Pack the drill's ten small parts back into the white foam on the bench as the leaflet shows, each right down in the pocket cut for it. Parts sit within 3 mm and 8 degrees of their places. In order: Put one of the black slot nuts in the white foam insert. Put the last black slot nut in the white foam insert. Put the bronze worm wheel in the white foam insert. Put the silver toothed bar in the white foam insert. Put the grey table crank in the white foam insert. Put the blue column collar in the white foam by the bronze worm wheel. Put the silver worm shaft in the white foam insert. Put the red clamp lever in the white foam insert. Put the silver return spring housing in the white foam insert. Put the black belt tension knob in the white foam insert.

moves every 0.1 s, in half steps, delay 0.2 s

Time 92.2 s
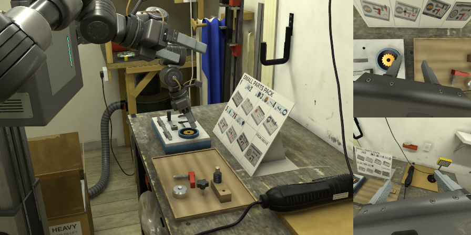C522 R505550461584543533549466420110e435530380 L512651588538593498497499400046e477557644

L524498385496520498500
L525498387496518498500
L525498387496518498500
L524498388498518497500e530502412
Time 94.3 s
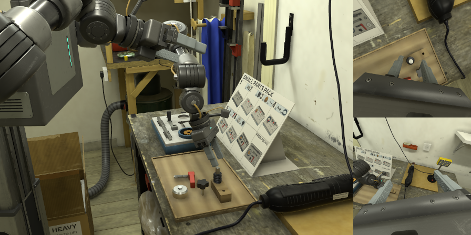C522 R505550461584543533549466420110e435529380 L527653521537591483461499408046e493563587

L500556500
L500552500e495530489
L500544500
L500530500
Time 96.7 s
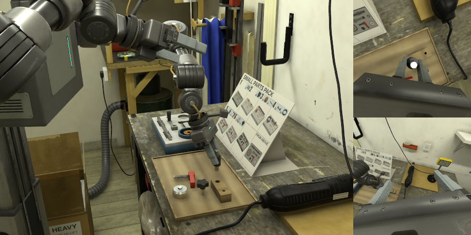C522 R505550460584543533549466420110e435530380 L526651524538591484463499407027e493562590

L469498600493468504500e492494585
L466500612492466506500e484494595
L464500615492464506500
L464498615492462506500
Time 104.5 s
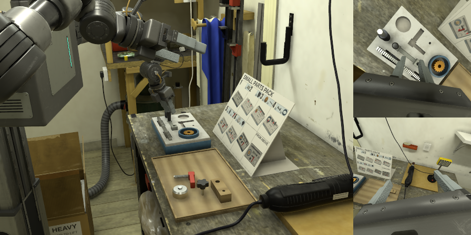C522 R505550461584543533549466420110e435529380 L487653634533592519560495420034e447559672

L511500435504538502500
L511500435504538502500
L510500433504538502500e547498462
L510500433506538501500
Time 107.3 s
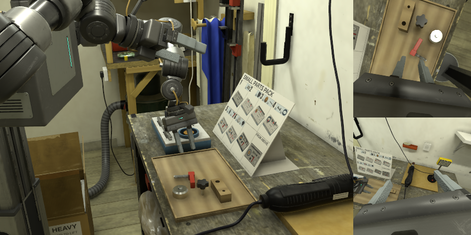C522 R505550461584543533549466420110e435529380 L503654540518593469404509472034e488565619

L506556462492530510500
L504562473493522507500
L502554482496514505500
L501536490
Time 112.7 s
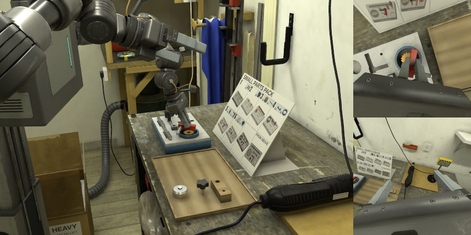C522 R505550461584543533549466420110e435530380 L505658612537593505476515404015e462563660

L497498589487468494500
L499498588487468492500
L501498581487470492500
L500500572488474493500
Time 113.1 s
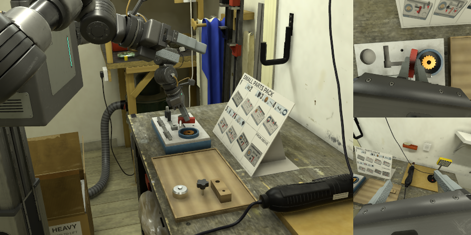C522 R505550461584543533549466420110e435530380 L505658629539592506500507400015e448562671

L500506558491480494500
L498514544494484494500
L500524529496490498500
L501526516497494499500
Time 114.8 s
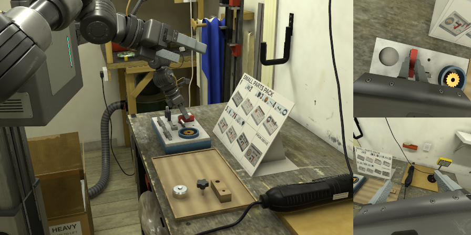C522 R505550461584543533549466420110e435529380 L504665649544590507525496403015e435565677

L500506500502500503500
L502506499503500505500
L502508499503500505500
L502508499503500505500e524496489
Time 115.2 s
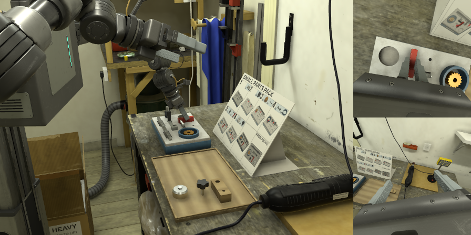C522 R505550461584543533549466420110e435529380 L504666649542590508525497403015e436565677

L500508500e519498489
L502506499503500501500e509500496
hold
hold
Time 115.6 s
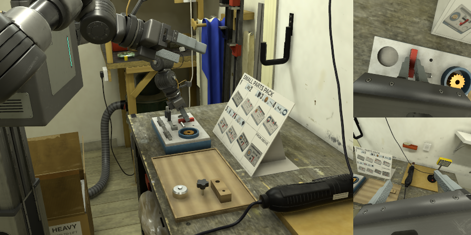C522 R505550461584543533549466420110e435529380 L504668649540591510525500403015e440565675

L500502500
hold
hold
L500500500
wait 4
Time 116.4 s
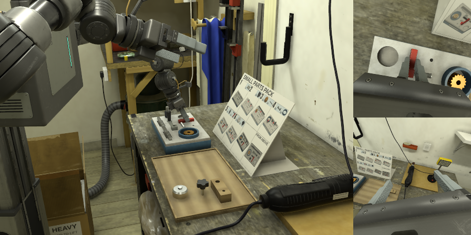C522 R505550461584543533549466420110e435530380 L504668649540591510525500403015e440565675

hold
hold
hold
L500500500500500500515
L500500500500500500510
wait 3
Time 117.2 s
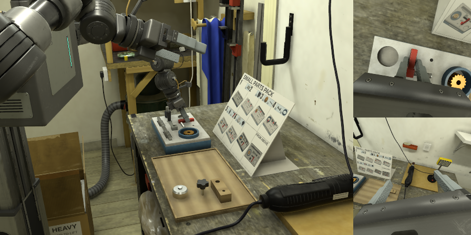C522 R505550461584543533549466420110e435529380 L504668649540591510525500403025e440565675

hold
L500486500
L499472498
L499464491
L498468482501500502500
L497480463502502503500
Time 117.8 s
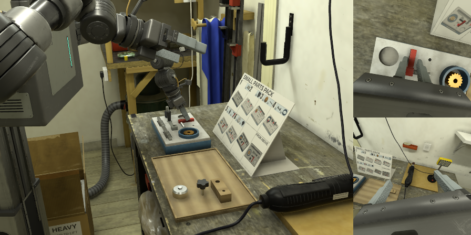C522 R505550461584543533549466420110e435529380 L504665649540591510525500403025e439564675

L498492446502504503540
L496500426502506503540
L495502410502508503540
L494500394502510503500e576508449
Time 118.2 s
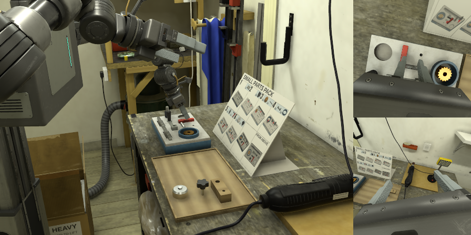C522 R505550461584543533549466420110e435529380 L504661638538592511522502403044e444564673

L493500385501512504500e582508443
L493498382499512503500e580512437
L493500382497512502500e574516434
L491500383496514501500e570514432
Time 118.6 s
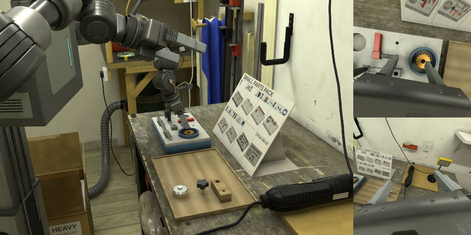C522 R505550461584543533548466420110e435529380 L503662619537592509515503401069e456565665

L491500383493514500500e565512428
L490500381493516500500e561514423
L492498380493516500500e558514418
L492500380493516500500e555512413
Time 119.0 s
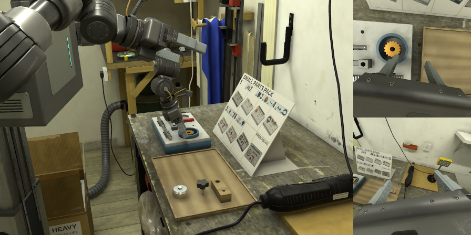C522 R505550461584543533549466420110e435530380 L501661595538593502506499400069e470568651

L492500380491514501500
L491500383494514502500
L491498383494514502500
L491498383496514501500
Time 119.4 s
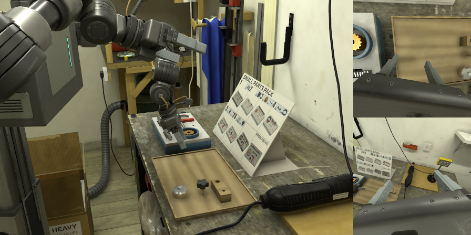C522 R505550461584543533549466420110e435529380 L500661571537593493495494400069e481571634

L492500380497514499500
L492500380499514498500e526506384
L491498383501512497500e520502383
L492498387502510496500e511500377
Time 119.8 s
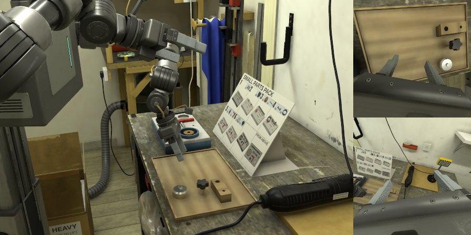C522 R505550461584543532548466420110e435529380 L498662547536593487486492401069e489574613

L492500395507508496500
L493504411507506496500e496498387
L494508427507504496500e494484398
L497518449505502497500e491490422
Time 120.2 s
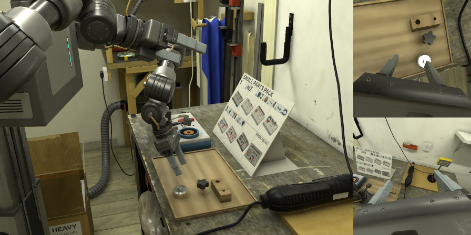C522 R505550461584543533549466420110e435529380 L497662524537592488479495402069e492574589

L498522465503500498500e489506447
L498520482503500498500
hold
L500504500
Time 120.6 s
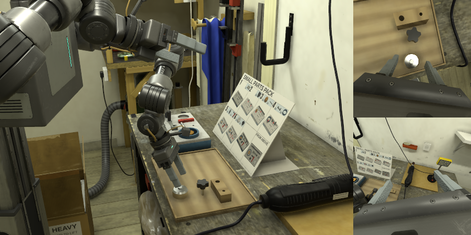C522 R505550460584543533549466420110e435530380 L496665514539592491478499402069e490573572

L501500502
hold
hold
hold
L498514501
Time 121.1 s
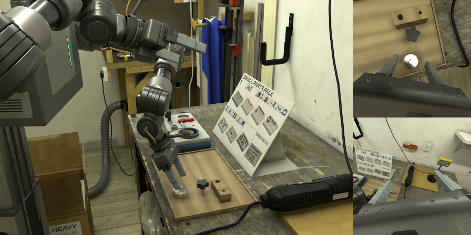C522 R505550461584543533549466420110e435529380 L496666514539591491478500403069e489574570

L499530503
L499538503
L501536502498502501500
L500526500
L498516501500500500500
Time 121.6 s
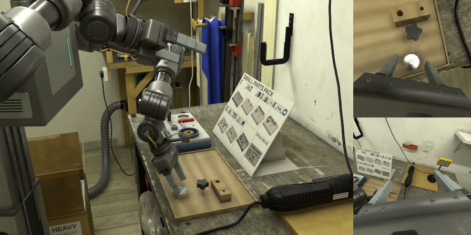C522 R505550461584543533549466420110e435529380 L496671514539592491478500403069e488578571

hold
hold
hold
L500500500500500500460
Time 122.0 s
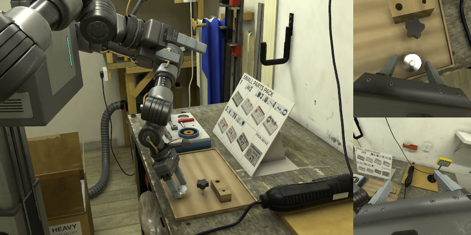C522 R505550461584543533549466420110e435529380 L496675514539592491477500403069e488580571

L501500502500500500460
L500500500500500500460
L500498500500500500460
L500498500500500500460
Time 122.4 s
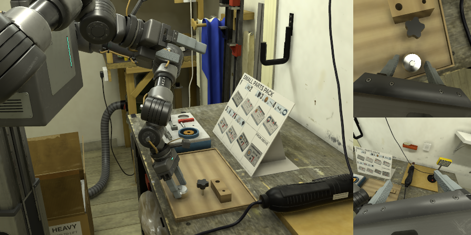C522 R505550461584543533549466420110e435529380 L496675514539592491477500403052e488580571

L500500500500500500490
L500500500500500500490
L498498501500500500490
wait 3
L500500500
hold
hold
L499482503
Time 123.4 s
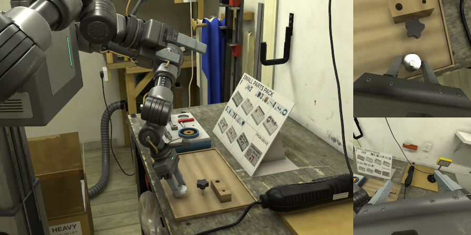C522 R505550461584543533549466420110e435529380 L496675514539592491477500403051e488580571

L500460507498500501500
L502432518496498501500
L501418533495494503500
L502430554493492504500
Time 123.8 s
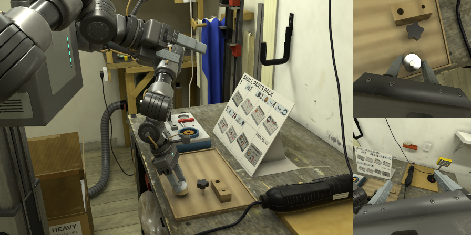C522 R505550460584543533549466420110e435529380 L496668516539592490478498403051e490576574

L502458571492488506500
L504484592491484504500e510482601
L504494606491482504500
L504500618492480506500
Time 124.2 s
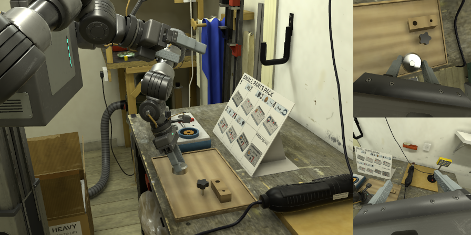C522 R505550460584543533549466420110e435530380 L496658526537592488484493402051e492569584

L502500619494478506500
L504500620495476503500
L505500619497474502500
L504500618498474501500e463490607
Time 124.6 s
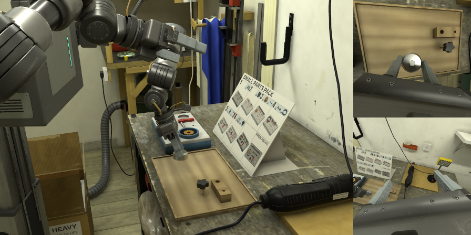C522 R505550461584543533549466420110e435530380 L497658550536593488499487401051e491568609

L504500618500474500500e459484597
L504498620502472499500e455486598
L504500620503472501500e448490595
L504500620503472501500e443488591
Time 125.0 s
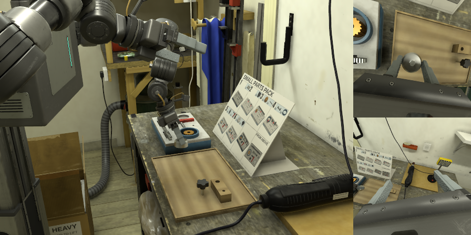C522 R505550461584543533549466420110e435530380 L498658574537593493517486402051e483567631

L504500620504472499500
L504500620504474499500
L504498620503472501500
L504498620503472501500
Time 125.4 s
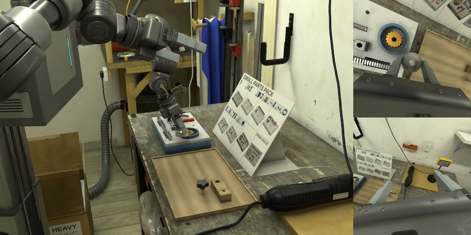C522 R505550461584543533549466420110e435529380 L499658599537593503536488407051e472564650

L504498620502472499500
L505500619503474498500e431488556
L505500619502474496500e431486551
L505498619502474496500
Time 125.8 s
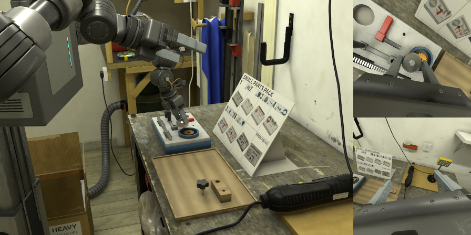C522 R505550461584543533549466420110e435530380 L500658623536593511553489416051e457563665

L502498619499474496500
L503498609499476496500
L502500597499480496500
L503506580499484496500
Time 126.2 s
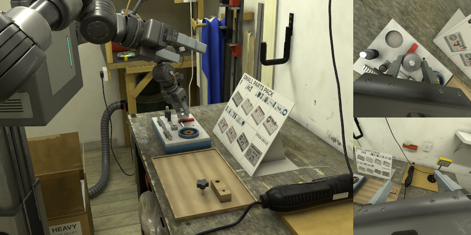C522 R505550461584543533549466420110e435529380 L500658647535592518567489427051e443561674

L501514562499488496500
L502522539501492497500
L500528522499494498500
L501522509
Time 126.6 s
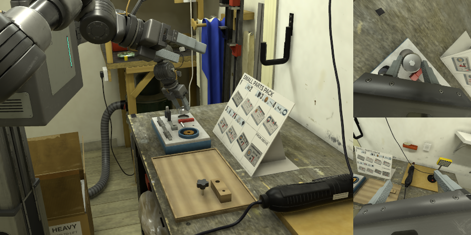C522 R505550461584543533549466420110e435529380 L501660663536591521574486435051e434561678

hold
L500502500
hold
hold
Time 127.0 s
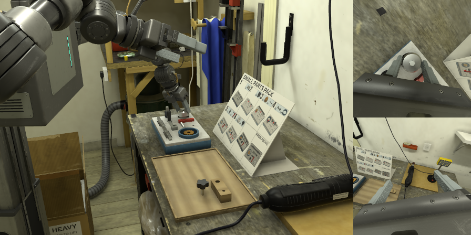C522 R505550461584543533549466420110e435529380 L501664665536591522576486436051e434562678

L499498498
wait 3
L497496499499502503500
L497496499498502504500
L500500500
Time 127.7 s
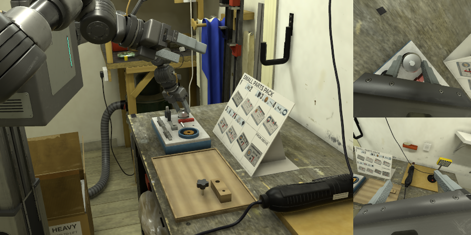C522 R505550461584543533549466420110e435529380 L501664665536591522576486436051e435563678

L500506500
L497508502
L493506504
L495506503502500503500
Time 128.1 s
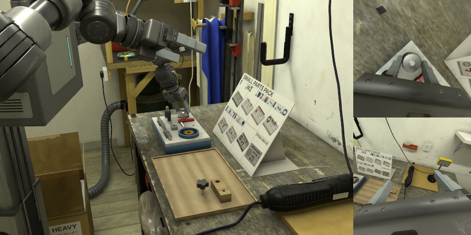C522 R505550461584543533549466420110e435529380 L501665665534592520575486436051e435563677

L497506499507500507500
L501508497509500511500e538502482
L501510497511500512500e543502478
L501510497509500511500e537500483
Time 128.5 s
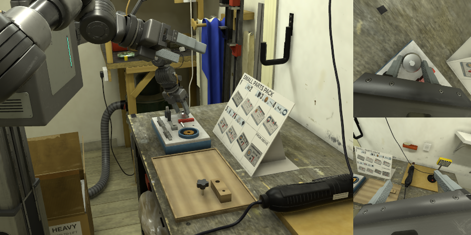C522 R505550461584543533548466420110e435529380 L500666665532592522575489435051e436563677

L501508497508500509500
L502506499
L500502500
hold
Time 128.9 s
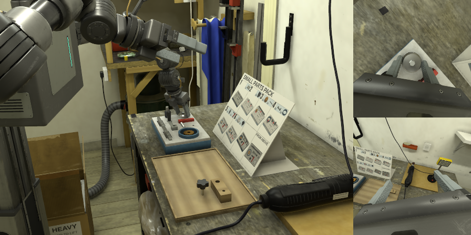C522 R505550461584543533549466420110e435529380 L501668665525593528576499435051e444564673

hold
L500500500500500500514
L500500500500500500510
hold
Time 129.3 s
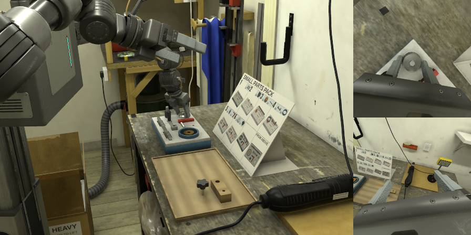C522 R505550461584543533549466420110e435529380 L501669665525592529576500435051e445564673

hold
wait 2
L500484500
L499466498
L501452490500502500500
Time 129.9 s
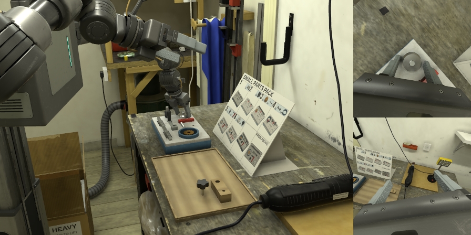C522 R505550461584543533549466420110e435529380 L501668665525593529576500435061e445564673

L501454480500504500500
L505468461499508498500
L505488443498512497497
L507500421495516496507
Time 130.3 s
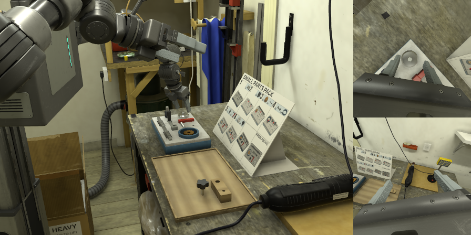C522 R505550461584543533549466420110e435529380 L501660662526592528575499434061e443561674

L509502405495518496500
L509500391493522497500e544504473
L509500383493524497500e552504465
L510500378493524497500e557508459
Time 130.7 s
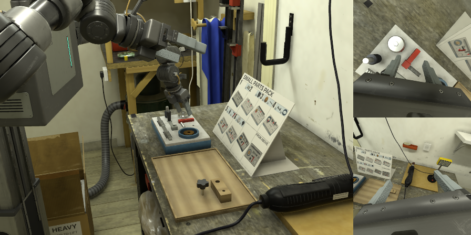C522 R505550461584543533549466420110e435529380 L503659642532592521565495424058e449561670

L510500375493524497500e561510452
L510500378492524498500
L510500378493524500500
L510500378493524500500
